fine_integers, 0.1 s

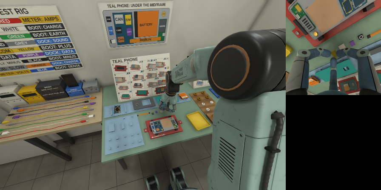R 428 -62 836, 0 0 -100, 88 48 0, 15, tips 0 -16 132, 14 8 132, -12 8 132. Base. Head -14 46. Camera 62 190 1396, 68 -17 -72, -25 -97 0
42813,-6188,83641,-16078,-26974,4,1505,0,-1559,13240,1415,834,13246,-1245,753,13226,0,0,0,-2478,7978

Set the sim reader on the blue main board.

39746,-3179,84585,-15822,-27021,44,8,0,-910,12841,616,334,12656,-494,304,12678,-3,1,0,-2489,7981
